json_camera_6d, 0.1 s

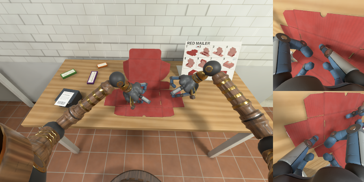R 252 17 851, -49 47 73, -50 -84 21, 28, tips 0 -13 185, 35 0 132, 0 34 132, -34 0 132. L 38 56 850, 48 40 78, -53 84 -10, 30, tips 0 15 186, 34 0 132, -1 -34 132, -35 0 132. Base. Camera 728, 0 -65 -76
{"right": {"position": [0.252, 0.017, 0.851], "rotation": [-0.712, 0.269, -0.648, -0.504, -0.839, 0.205], "gripper": 0.028, "thumb": [0.000, -0.013, 0.185], "index": [0.035, 0.000, 0.132], "middle": [0.000, 0.034, 0.132], "ring": [-0.034, 0.000, 0.132]}, "left": {"position": [0.038, 0.056, 0.850], "rotation": [0.694, 0.366, -0.620, -0.535, 0.839, -0.103], "gripper": 0.030, "thumb": [0.000, 0.015, 0.186], "index": [0.034, 0.000, 0.132], "middle": [-0.001, -0.034, 0.132], "ring": [-0.035, 0.000, 0.132]}, "base": [0.000, 0.000, 0.000]}

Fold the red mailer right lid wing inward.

{"right": {"position": [0.264, 0.001, 0.852], "rotation": [-0.638, 0.325, -0.698, -0.515, -0.854, 0.073], "gripper": 0.016, "thumb": [0.000, -0.001, 0.179], "index": [0.035, 0.000, 0.132], "middle": [0.000, 0.034, 0.132], "ring": [-0.034, 0.000, 0.132]}, "left": {"position": [0.050, 0.078, 0.832], "rotation": [0.755, 0.399, -0.521, -0.451, 0.892, 0.029], "gripper": 0.018, "thumb": [0.000, 0.002, 0.180], "index": [0.035, -0.001, 0.132], "middle": [0.000, -0.034, 0.132], "ring": [-0.034, 0.000, 0.132]}, "base": [0.000, 0.000, 0.000]}
